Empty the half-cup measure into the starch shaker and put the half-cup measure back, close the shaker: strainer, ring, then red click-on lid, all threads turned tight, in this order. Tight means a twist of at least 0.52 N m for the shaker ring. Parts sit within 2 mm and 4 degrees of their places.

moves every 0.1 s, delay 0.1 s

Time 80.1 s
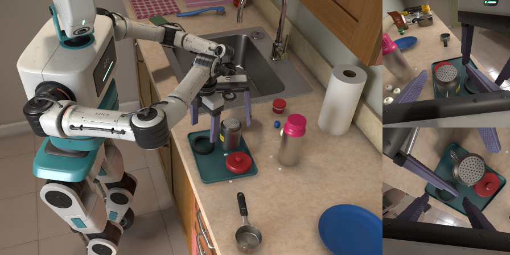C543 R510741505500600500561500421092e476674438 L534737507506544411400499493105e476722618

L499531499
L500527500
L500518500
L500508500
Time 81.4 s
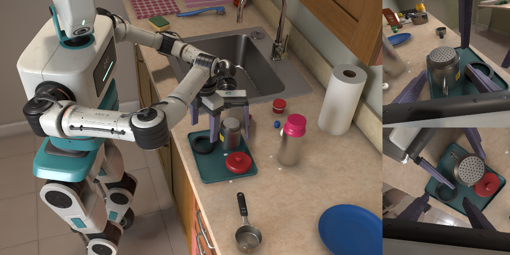C543 R510741505500600500561500421092e476674438 L534751507505544410400500495105e473727616

R501520500 L499496507
R500525500
R500526500499500500500 L500500500
R500522500 L500502496
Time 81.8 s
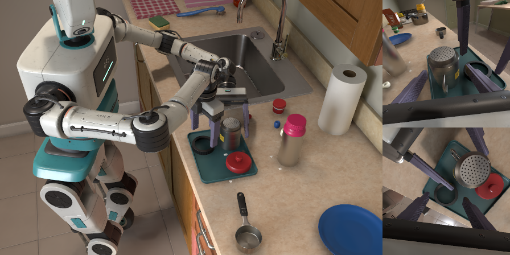C543 R511750505500600500561500421092e477678438 L533750509505544410400500495099e473726617

R500517500 L500503494
R500510500 L500502495
R500505500 L500501497
hold
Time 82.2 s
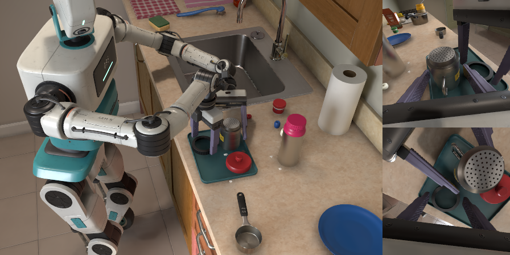C543 R511756505500600499561499421092e477681439 L533751507505544410400500495091e473727616

hold
R500500500500500500480 L500500500500500501460
L500500500500500501460
L500500500500500500460
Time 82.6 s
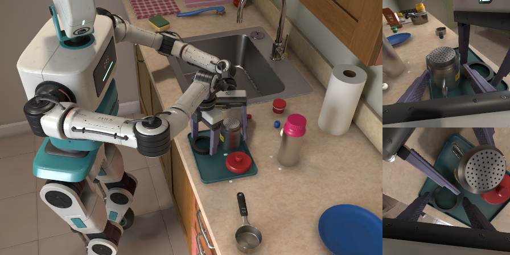C543 R511756505500600499561499421092e477681439 L533751507504544410400499495091e474727616

hold
L500500500500500500460
L500500500500500500490
R499498500 L500500500500500500490
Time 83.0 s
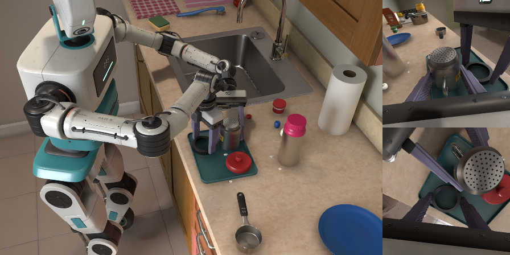C543 R511756505500600499561499421077e477681439 L533751506504544410400500495069e474727616

R497489499500499500494 L500500500500500500490
R495480498500497500500
R495475496500492501500
R498473493500486501500
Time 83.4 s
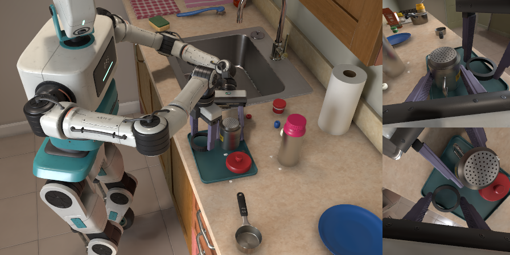C543 R509749504500600499566499425077e476678437 L533751506504544410400500495069e474727616

R499474494500482500500
R501475494500482500500
R502478496500482501500
R504480497500482500500
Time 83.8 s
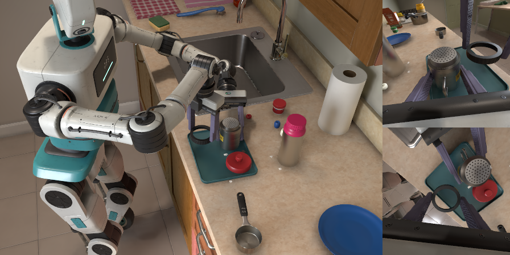C543 R509738501500600500584500445077e475673435 L533751506504544410400500495069e474727616

R505482498500481500500
R507484499500482500500
R508486500500482500500
R509488501500482500500
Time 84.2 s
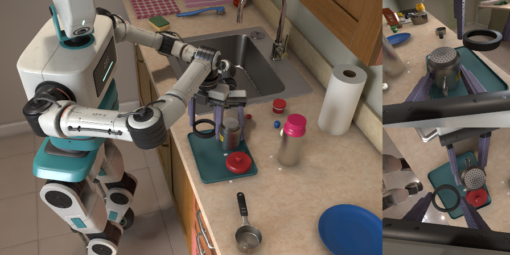C543 R512731501500600500595500470077e475670436 L533751506504544410400500495069e474727616

R510490502500482500500
R512492504500481500500
R513494505500481500500
R514496506500482500500
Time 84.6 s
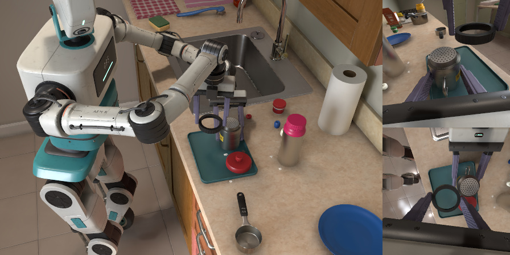C543 R517727503499600500600501498077e476670441 L533751506504544410400500495069e474727616

R516498507500482499500
R517501508500482499500
R517503509500482500500
R516504509500483500500
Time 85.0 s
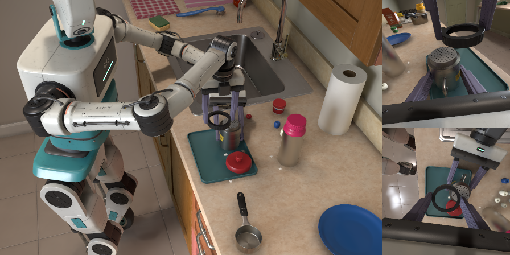C543 R524727506499600500597501525077e478670448 L533751506504544410400500495069e474727616

R513503507500487499500
R510502505500492499500
R505501503500496499500
hold
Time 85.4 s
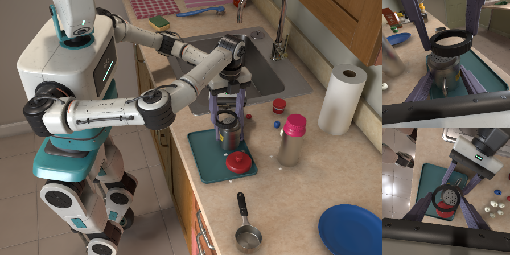C543 R528728508500600499592500538077e479671453 L533751506504544410400500495069e474727616

hold
hold
hold
R500500500500500501500
hold
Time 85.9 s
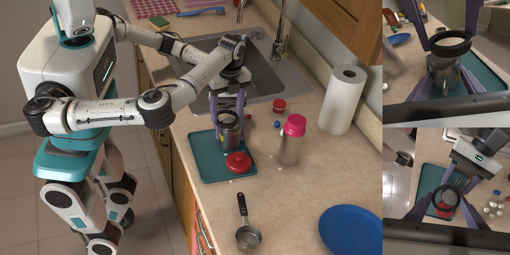C543 R528728508500600500592500538077e479671453 L533751506504544410400500495069e474727616

hold
hold
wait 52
R503502500502500496500
R506505501503500493500
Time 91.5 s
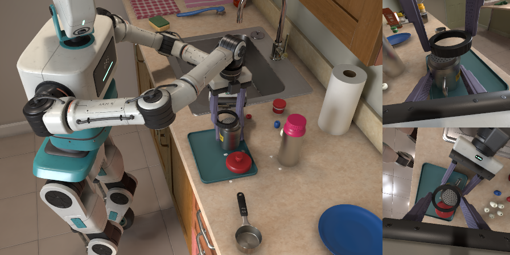C543 R529728508500600500592500538077e479671452 L533751507504544410400500495069e474727616

R506508501503500492500
R506510501503500493500
R504511501502500496500
R503510501501500498500
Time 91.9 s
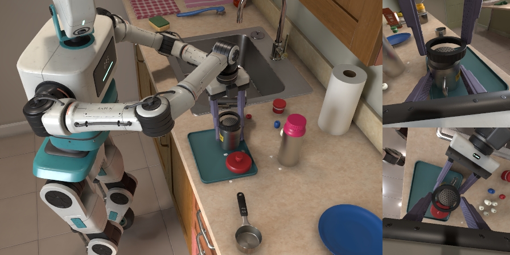C543 R531732509511599504592488538077e478674446 L533751506504544410400500495069e474727616

R504507502500500500500
R504504502499500502500
R502503501498500506500
R501504500497500508500
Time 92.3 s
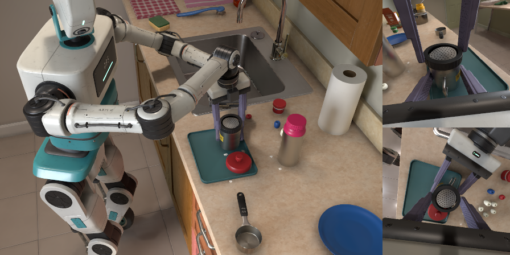C543 R533735510509599504592490538077e479675450 L533751506504544410400500495069e474727616

R500505500497500507500
R499505500498503505500
R499503499499522502500 L500500500
R499503500500542501500
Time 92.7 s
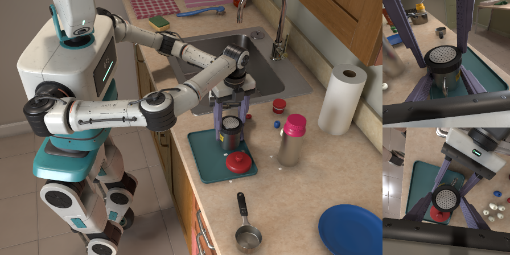C543 R533736510500600500594500533077e480675456 L533751506504544410400500495069e474726616

R500502500500552501500
R499502500500554501500
R499502500500554501500
R499502500500553501500
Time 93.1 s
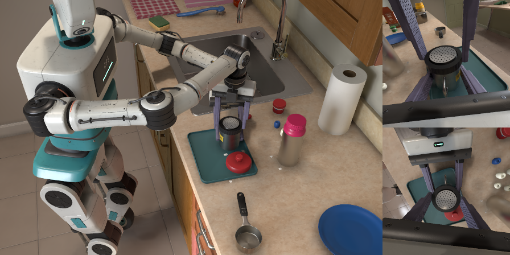C543 R533737509501600500591499459077e480675456 L533751506504544410400499495069e474726616

R498502500500553501500
R498502500501554502500
R498502501501554502500
R498502501501554501500
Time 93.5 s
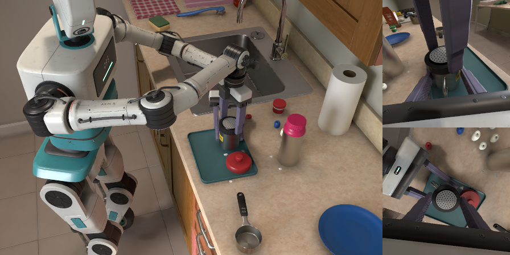C543 R533737509501600500534499406077e480674457 L533751507504544411400499495069e474726616

R498501502501553501500e499494500
R498501501501553501500
R498501502501554501500
R498501502501554501500
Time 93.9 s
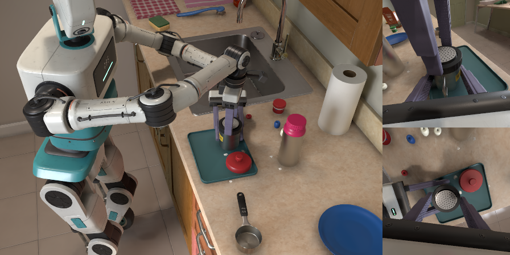C543 R533737509500600499456500410077e479672457 L533751507504544410400500495069e474726616

R499501502501553501500
R499501502501553500500
R499501502500554500500
R499502502501554500500
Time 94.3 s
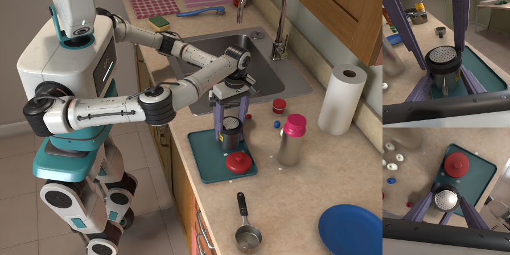C543 R533737509500600500405500469077e479671457 L533751507504544410400500495069e473727616

R499502502501553500500 L501500499500500500500
R499502502501550500500
R499501502500531501500
R499501502500511501500
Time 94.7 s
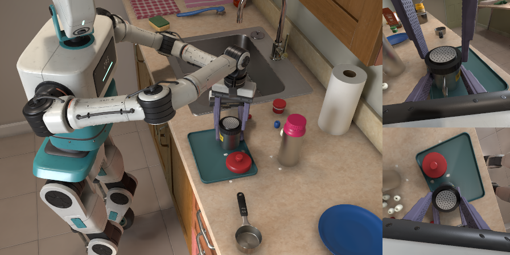C543 R533737509500600500409500541077e479670457 L533751507504544410400500495069e474727616

hold
hold
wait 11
R499501501501500501512
hold
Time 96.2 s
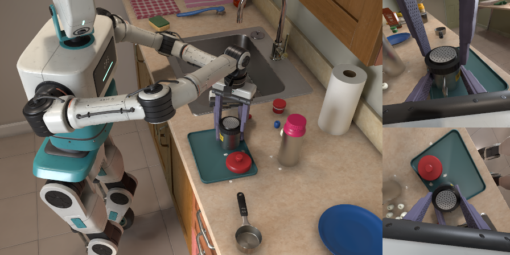C543 R533737509500600500411500545077e479670457 L533751507504544410400500495069e474727616

hold
hold
R500500501500496500500
R500500500500477500500
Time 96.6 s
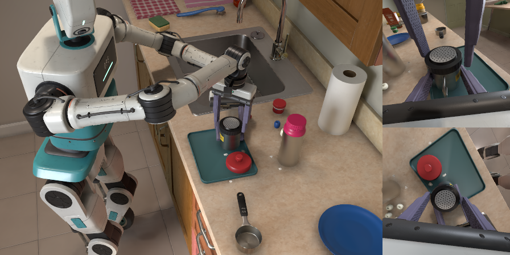C543 R532737510499600500410499543089e479670457 L534751507504544410400500495069e474727616

R500500500500456500500
R500500500501447500500
R500500500501445500500
R500501499500445500500
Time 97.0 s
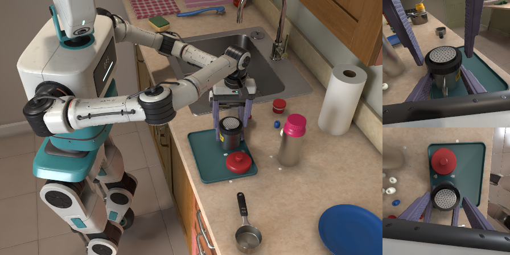C543 R532737509499600500404499473089e479672457 L533751507504544410400500495069e474727616

R500500500500445500500
R500500500501445500500
R500500500501445500500
R500500500501445499500
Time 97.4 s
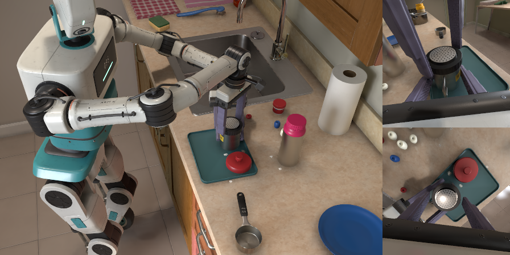C543 R532737509499600500455500411089e479673457 L533751507504544410400500495069e474727616

R500500500500445499500
R501501500500445500500
R500501501500445500500
R500500500501445500500
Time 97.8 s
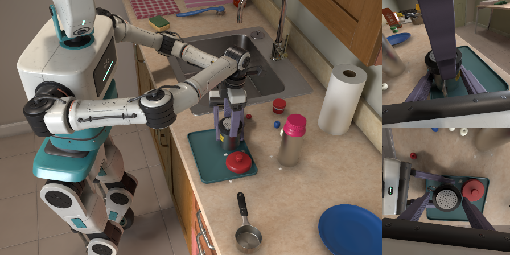C543 R532738510499600500535500406089e480674457 L533751507504544410400500495069e474727616

R500499499501445500500
R500500500500446500500
R500500500500445500500
R500500501501445500500
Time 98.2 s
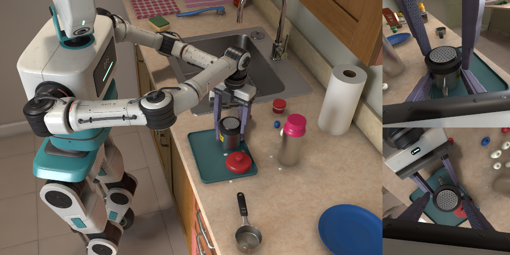C543 R532737509499600500593501462089e480675457 L533751507504544410400500495069e474727616

R500500500501445500500
R500501500500445500500
R500501500500445500500
R500500500500445500500
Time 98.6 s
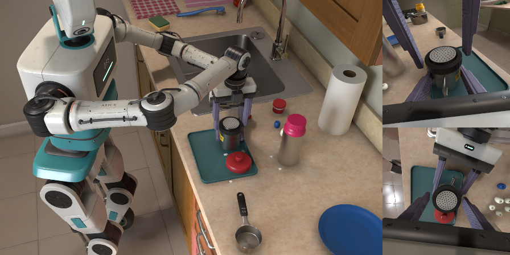C543 R532738510499600500591501542089e480676457 L533751507504544410400500495069e474727616

R500500500501445500500
R500500500501445500500
R500500500500446500500
R500500500500446500500
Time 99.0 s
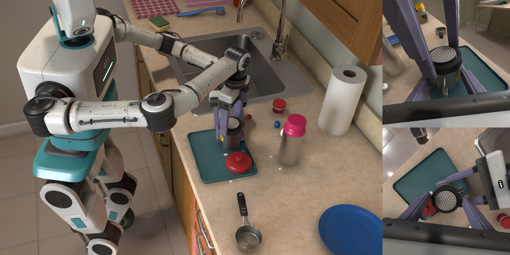C543 R532738509499600500531500595089e480677457 L533751507504544410400500495069e474727616

R500500500500445500500
R500500499500445500500
R500500500501449500500
R500500500501468500500
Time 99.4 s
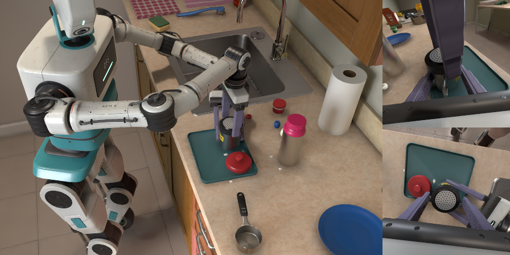C543 R532738510499600500453499588089e480677457 L533751507504544410400500495069e474727616

R500500500500488500500
hold
R500500500500500500483
hold
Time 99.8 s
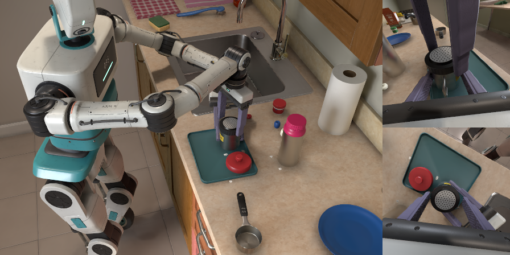C543 R532738509499600500444499583089e480677457 L533751507504544410400500495069e474727616

hold
hold
hold
hold
R499500501500500500494
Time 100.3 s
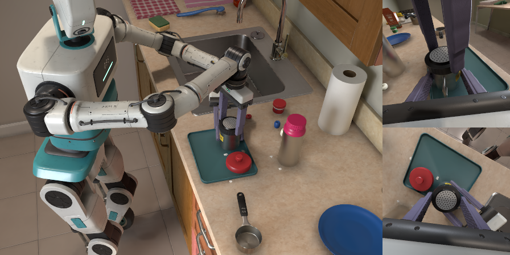C543 R533738509499600500444499583077e480677456 L533751507504544410400500495069e474727616

hold
hold
L500500499
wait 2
R500500501500522500500
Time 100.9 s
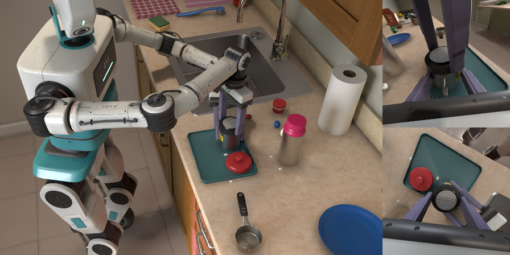C543 R533738509499600500444500583077e480677456 L533751507504544410400500495069e473727616

R500501501500544500500
R500501501500552500500
R499501501500552500500
R499501501500552501500
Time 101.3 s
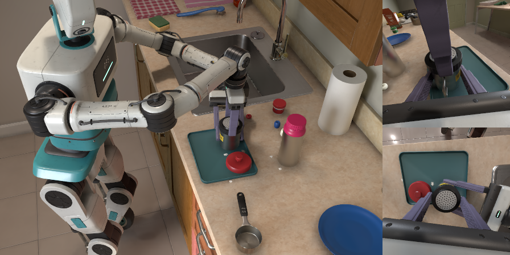C543 R533738509500600500511500599077e480677456 L533751507504543410400500495069e473727616

R499501500500552501500
R500501500500552501500
R500501500500552501500
R499501500500552501500
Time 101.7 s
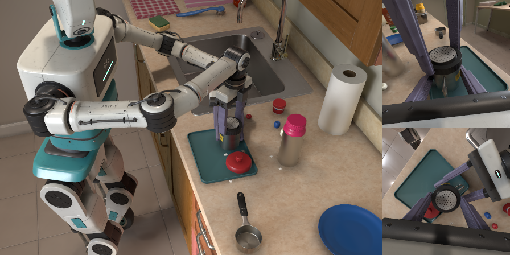C543 R533738509500600500578500563077e480676456 L533751507504544410400499495069e474727616

R499501500500552501500
R499501500500552501500
R499501501500553502500
R499501501500553502500
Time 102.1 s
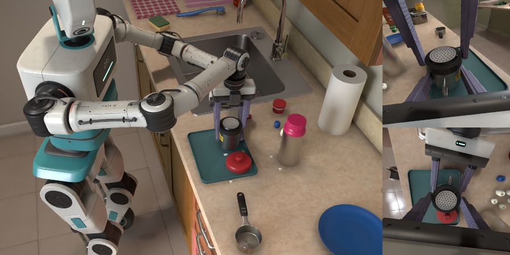C543 R533738509501600500599499490077e480676456 L533751507504544410400499495069e474727616

R499501501500552502500
R498501501501552502500
R498501501501552501500
R498501501501552501500
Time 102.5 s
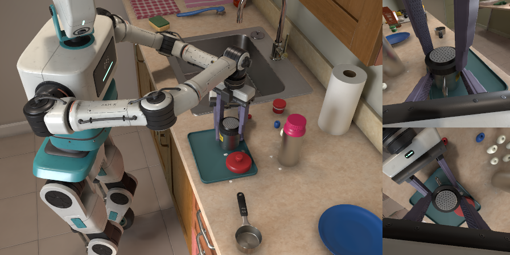C543 R533738509501600499563499423077e480675456 L533751507503544410400499496069e474726616

R499500501501552502500
R499500501502552502500
R499500502502553501500
R498500502502553501500e499495498
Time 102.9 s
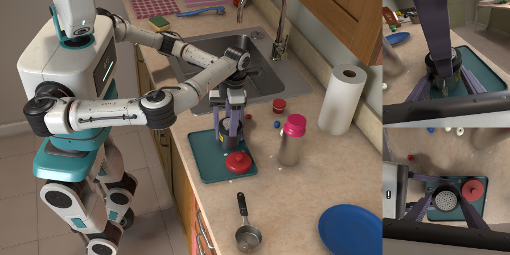C543 R533738509500600499490499400077e480675457 L533751507504545411400500496069e474726616

R498500502501552501500
R499500502501552501500
R499501502501552500500
R499500502501552500500
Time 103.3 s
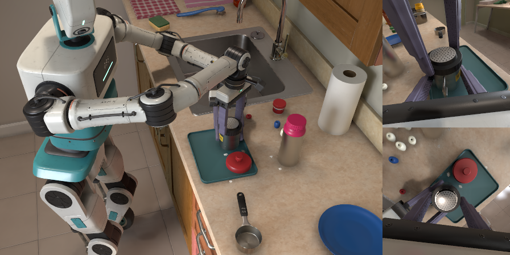C543 R533738509500600499423499436077e479673457 L533751507504544410400500496069e474726616

R499501502501552500500
R500501502501552500500
R500501502501551500500
R500501502501542500500
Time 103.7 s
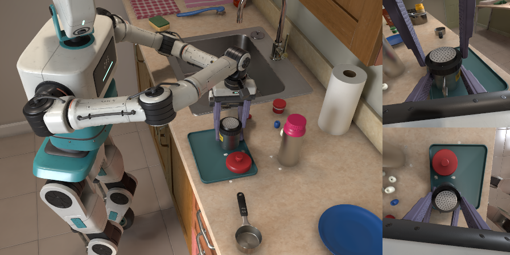C543 R533738509499600499400499508077e479672457 L533751507504544410400500496069e473727616

R500500502501531500500
R500500501501519500500
hold
hold
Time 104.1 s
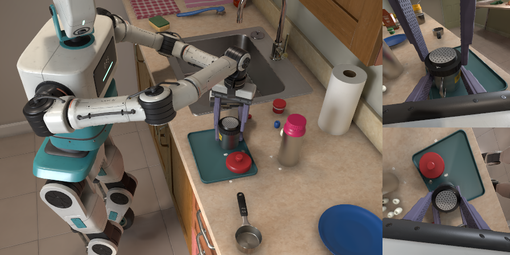C543 R532738509499600500406499534077e479671457 L533751506501544410400501499068e474727615

hold
hold
hold
hold
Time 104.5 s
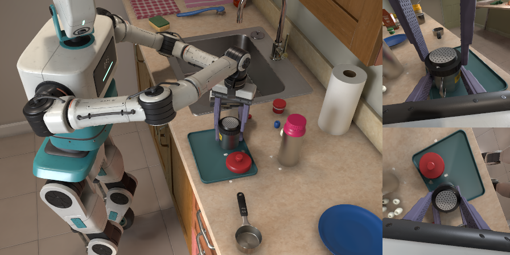C543 R532738509499600500406499534077e479671457 L533751506501544410400500499068e474727615

hold
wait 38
R500501500500503499512
hold
hold
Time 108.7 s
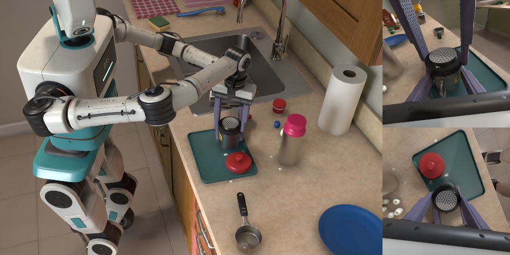C543 R532738509499600501406499534077e479671456 L533751506502544410400501498068e474727615

R501500500499504500500
hold
R500500501
R500500500500500499500 L499500500
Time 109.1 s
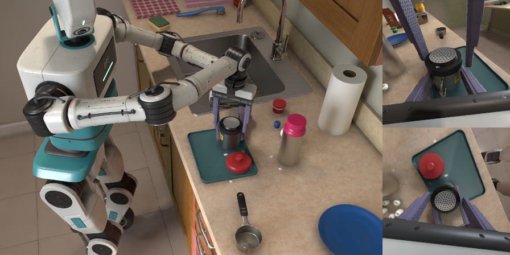C543 R532738509499600500407499536089e479671457 L534751507505544410400500495068e474727616

R500500500501484500500
R500499500501461500500
R500499500500448500500
R500499500500445500500
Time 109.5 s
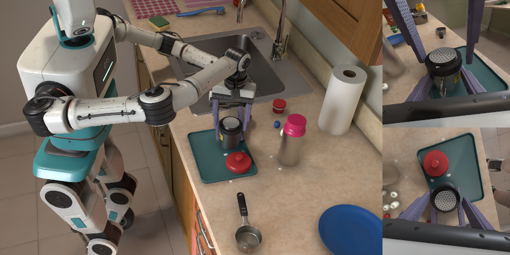C543 R532738509499600500400499500089e479672457 L533751506504544410400500495068e474727616

R500499501501445500500
R500499500501445500500
R500499500500444500500
R500498500500445499460
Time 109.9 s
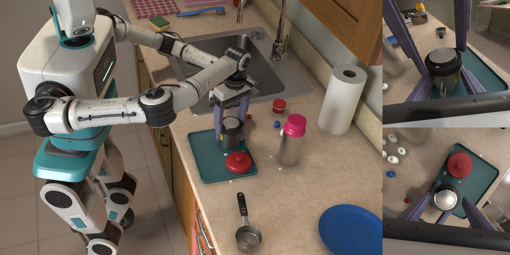C543 R532738509499600500433499426089e479673457 L533751506504544410400500495068e474727616

R500492499501461499460
R501483497500482499460
R502480486500492496500
R503483472500492491500
